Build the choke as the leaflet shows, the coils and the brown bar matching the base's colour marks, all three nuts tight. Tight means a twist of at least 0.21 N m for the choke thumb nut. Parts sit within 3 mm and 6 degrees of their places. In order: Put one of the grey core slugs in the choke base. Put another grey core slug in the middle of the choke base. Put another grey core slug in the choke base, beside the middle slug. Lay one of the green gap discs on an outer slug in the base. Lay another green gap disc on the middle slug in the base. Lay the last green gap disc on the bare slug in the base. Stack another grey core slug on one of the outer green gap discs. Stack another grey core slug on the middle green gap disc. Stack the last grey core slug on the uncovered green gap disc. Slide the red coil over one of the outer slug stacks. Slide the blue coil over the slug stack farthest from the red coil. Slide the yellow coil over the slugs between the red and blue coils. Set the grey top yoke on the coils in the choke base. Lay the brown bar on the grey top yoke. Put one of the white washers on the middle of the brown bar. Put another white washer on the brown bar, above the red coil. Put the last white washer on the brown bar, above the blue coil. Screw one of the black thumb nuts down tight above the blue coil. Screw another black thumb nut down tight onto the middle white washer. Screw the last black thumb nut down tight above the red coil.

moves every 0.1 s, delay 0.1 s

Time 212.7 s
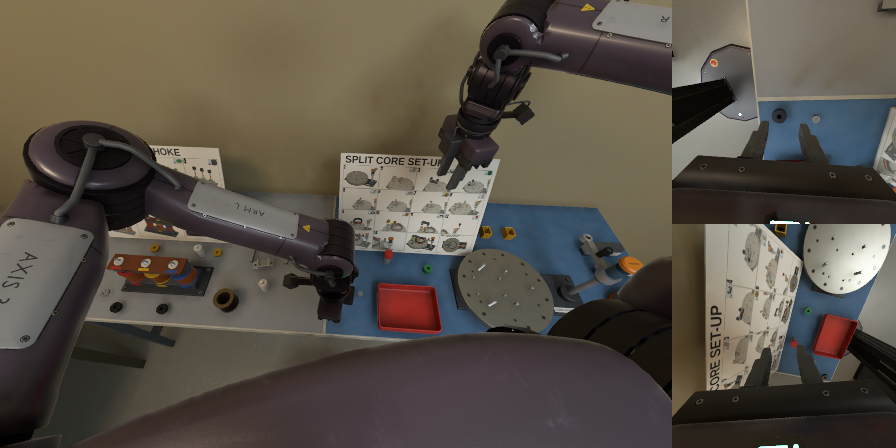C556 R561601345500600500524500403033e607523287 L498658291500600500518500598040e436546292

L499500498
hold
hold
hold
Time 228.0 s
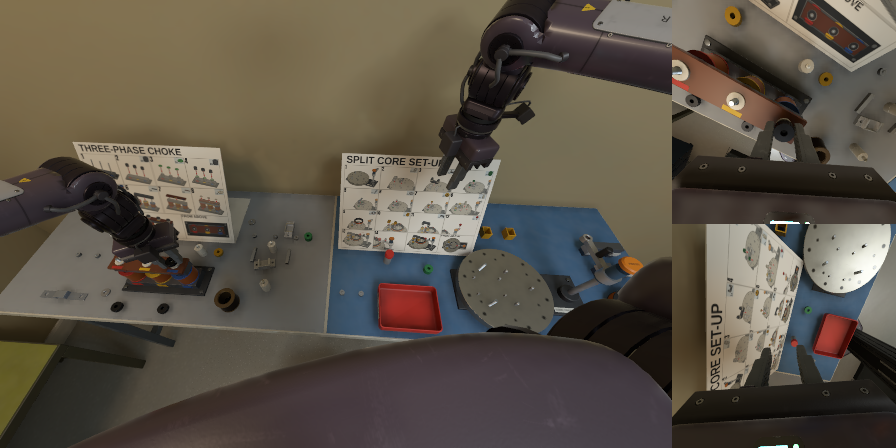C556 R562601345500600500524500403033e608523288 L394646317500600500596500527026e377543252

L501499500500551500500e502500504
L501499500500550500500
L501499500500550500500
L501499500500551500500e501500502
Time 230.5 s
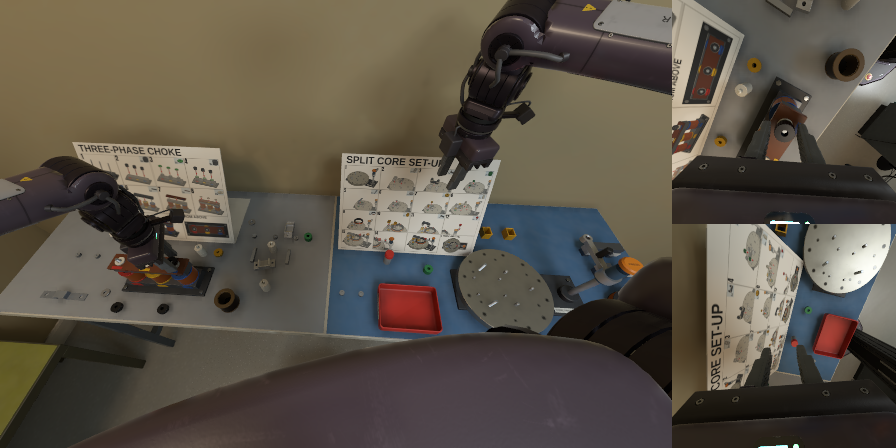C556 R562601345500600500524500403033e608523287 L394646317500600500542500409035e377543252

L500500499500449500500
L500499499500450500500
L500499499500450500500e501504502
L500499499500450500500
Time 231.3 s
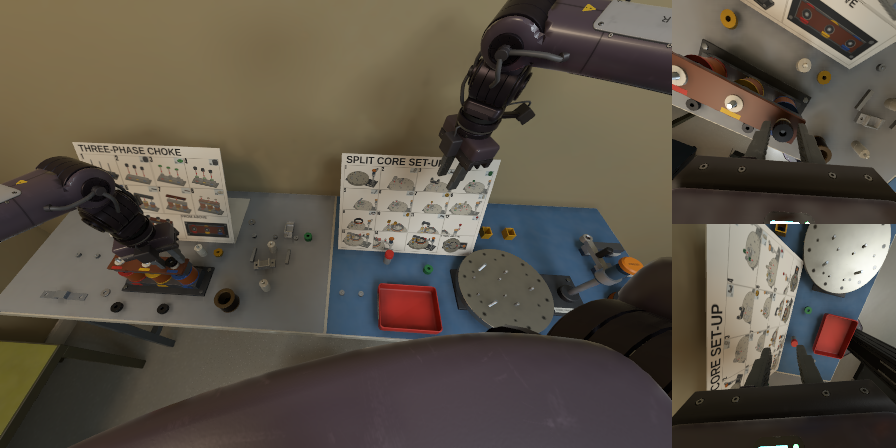C556 R562601345500600500524500403033e608523287 L394646317500600500595500533035e376549250

L500499499500449500500e501504502
L500499498500450500500
L501499499500450500500
L501500499500450500500
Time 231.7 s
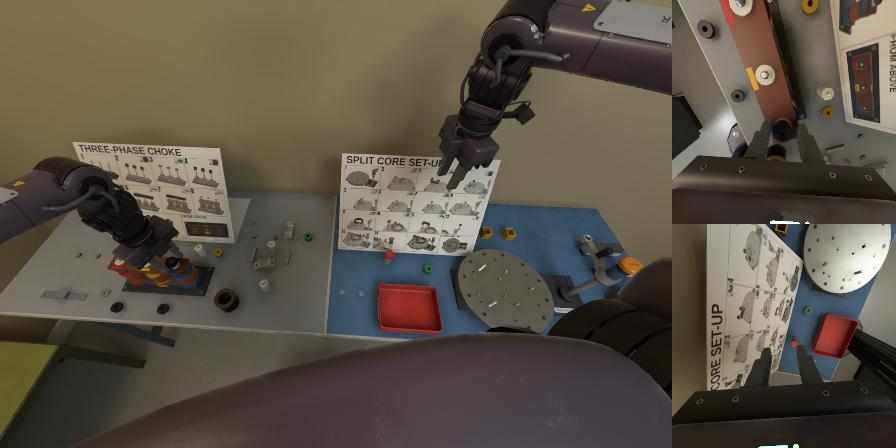C556 R562601345500600500524500403033e608523287 L394646317500600500535500594035e376552249

L500500499500449500500
L500499498500449500500e501504502
L500499499500450500500
L500499499500450500500
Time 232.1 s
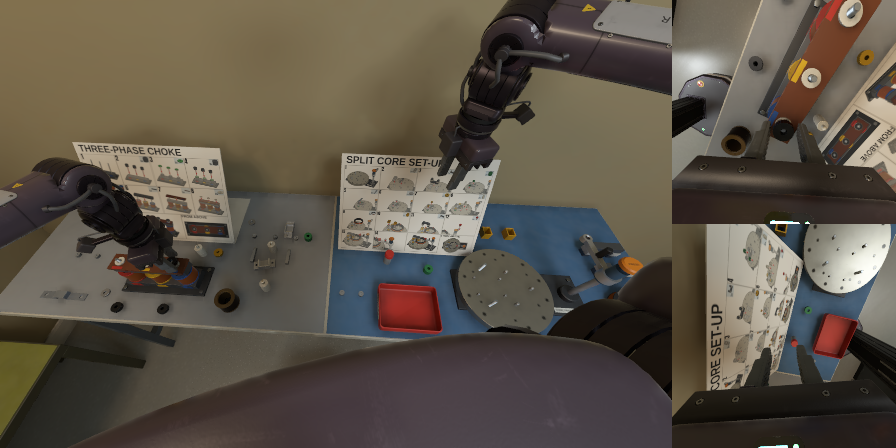C556 R562601345500600500524500403033e608523287 L394646317500600500458500591035e376554249

L500500498500450500500e502500505
L500500498500449500500
L501499499500449500500e502501505
L501500498500450500500e502500505
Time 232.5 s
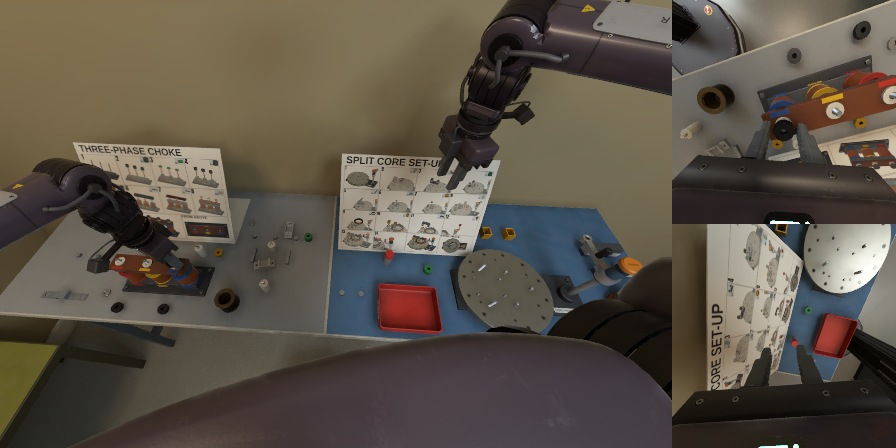C556 R562601345500600500524500403033e608523287 L394647317500600500406500535035e375556249

L500498500500450500500e502498505
L500499499500449499500
L500499499500450500500
L500499498500453500477
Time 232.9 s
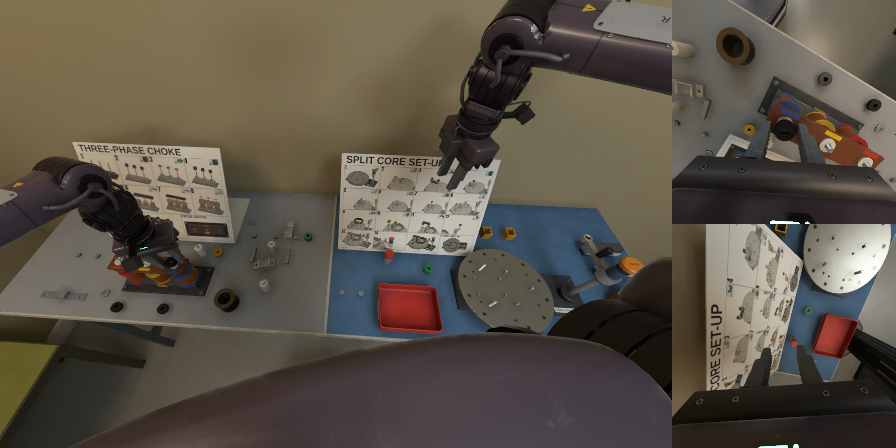C556 R562601345500600500524500403033e608523287 L394646317500600500409500459035e375555249

L501500499500471500500
L500500499500490500500e501497502
L500499499
hold
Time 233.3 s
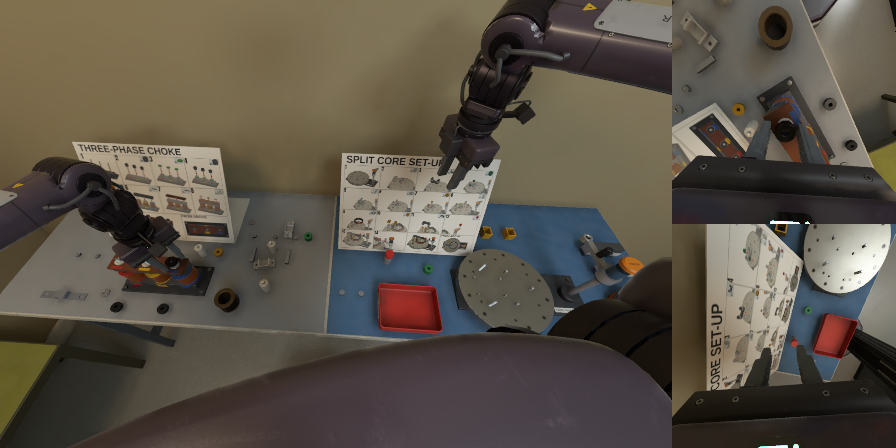C556 R562601345500600500524500403033e608523287 L394646317500600500436500423035e376556249

hold
hold
hold
hold
L501499500501521500500
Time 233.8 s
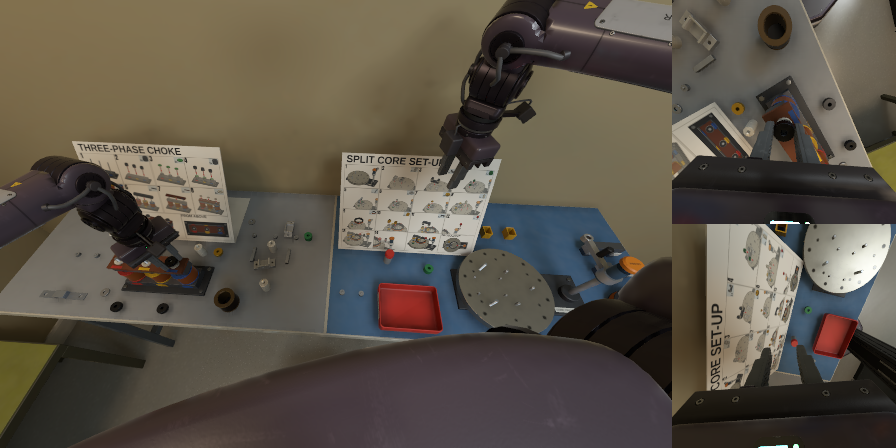C556 R562600345500600500524500403033e608523287 L394646317500600500436500423026e376555249

L501499500501543500500
L501499499500550500500
L501499499500551500500
L501499499500551499500e502493505
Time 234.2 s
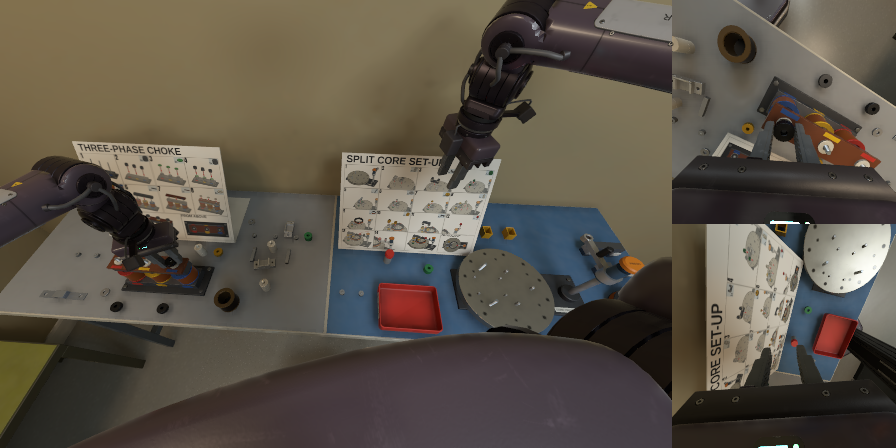C556 R562600345500600500524500403033e608523288 L394646317500600500404500474026e376555249

L501499499500551499500
L501499499500550500500
L501499499501550500500
L501499500501550500500
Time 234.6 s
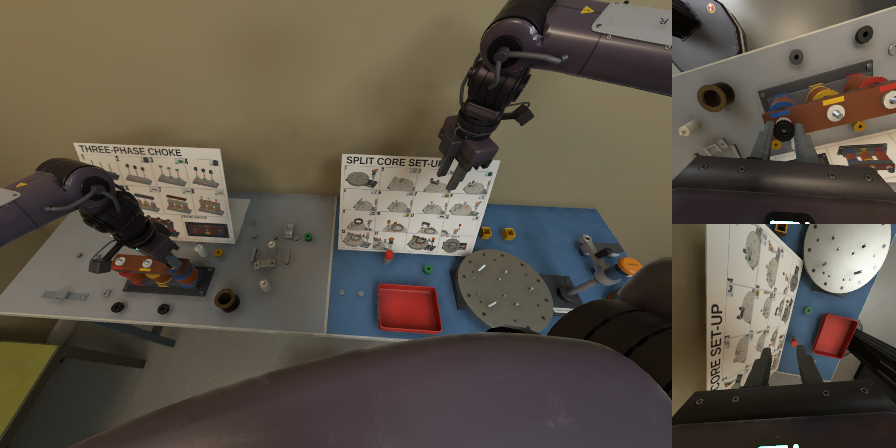C556 R562602345500600500524500403033e608523288 L394647317500600500409500541026e376553250

L501499500500551500500e503492506
L500499500500551500500
L500499500500550500500
L500499500500550500500
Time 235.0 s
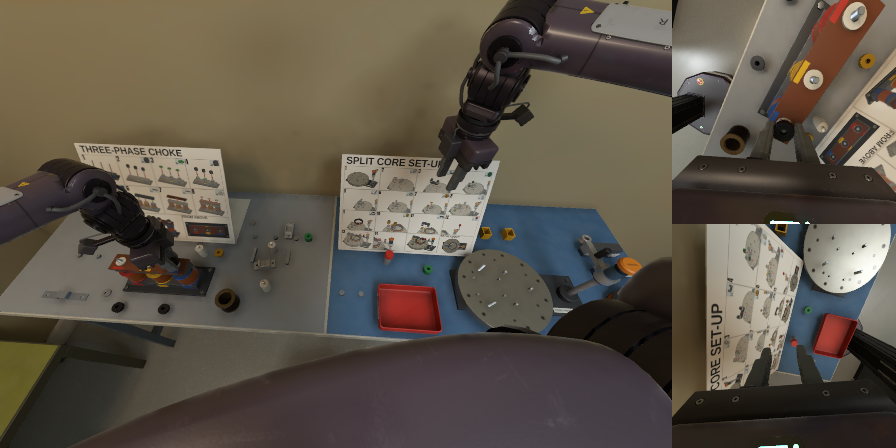C556 R562602345500600500524500403033e608523288 L394647317500600500464500593026e376551251

L500499500500551500500
L500499500500551500500e502491505
L500499500500551500500
L500499500500550500500
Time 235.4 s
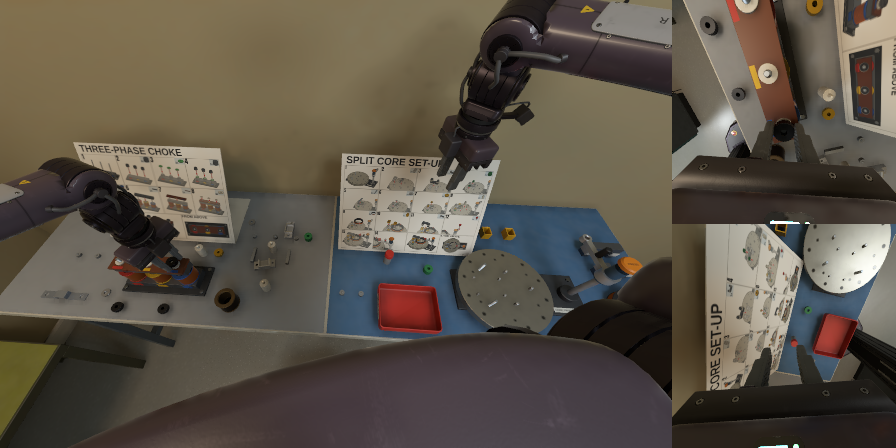C556 R562601345500600500524500403033e608523288 L394646317500600500549500587026e376547251

L500499500500550500500
L500499500501551500500e504491506
L501499500501551500500
L501499500501550500500
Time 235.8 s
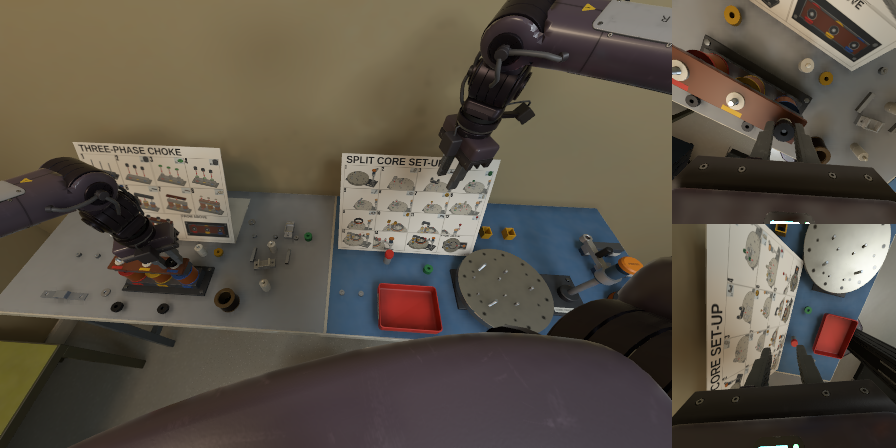C556 R562601345500600500524500403033e608523288 L394647317500600500596500527026e377544252

L501499500500551500500
L501499500500551500500e503499505
L501499500500550500500
L501499500501550499500e501503502
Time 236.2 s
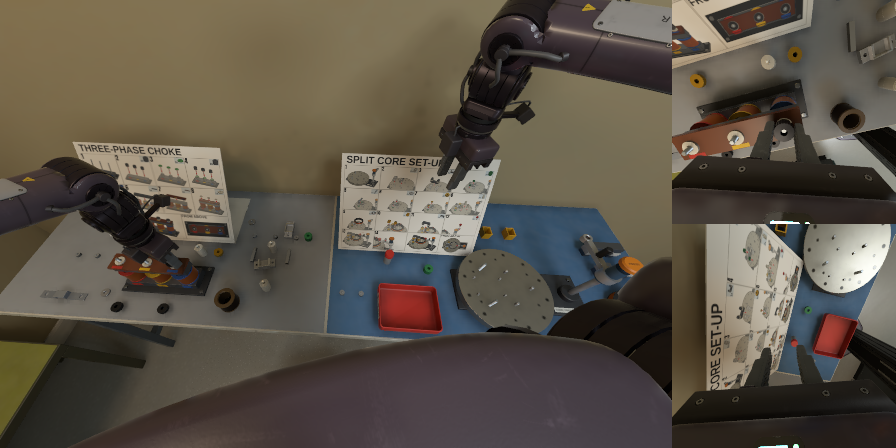C556 R562601345500600500524500403033e608523288 L394646317500600500587500451026e378541253

L501499500501550499500
L501499500500551500500e500503501
L501499500500551500500
L501499500500550500500
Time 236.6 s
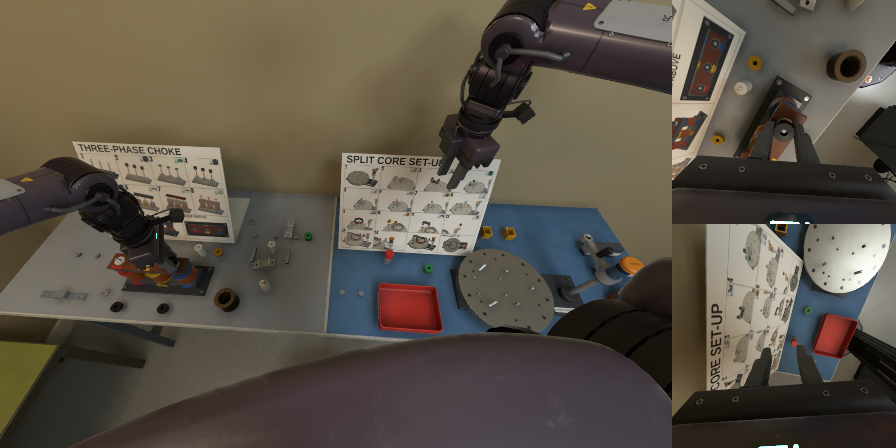C556 R562601345500600500524500403033e608523288 L394646317500600500527500404026e378541253

L501499500500547500510
L501499500500529500509
L501499500500511500500
hold
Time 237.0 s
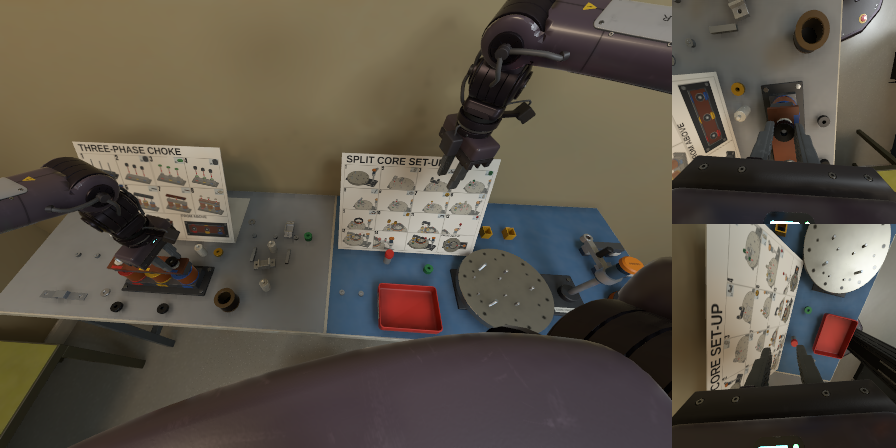C556 R562601345500600500524500403033e608523288 L394646317500600500474500403026e379539254

hold
hold
hold
hold
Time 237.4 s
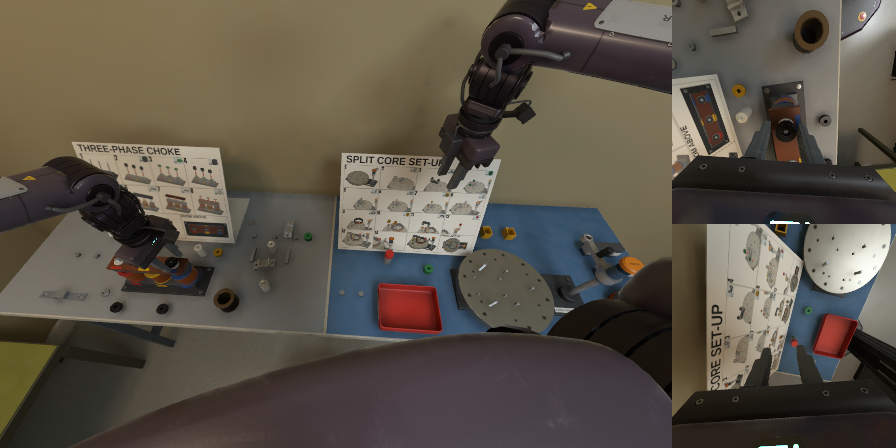C556 R562601345500600500524500403033e608523287 L394646317500600500472500404035e379539254

hold
hold
L500499499500478500500
L500499499500456500500
L500500498500450500500
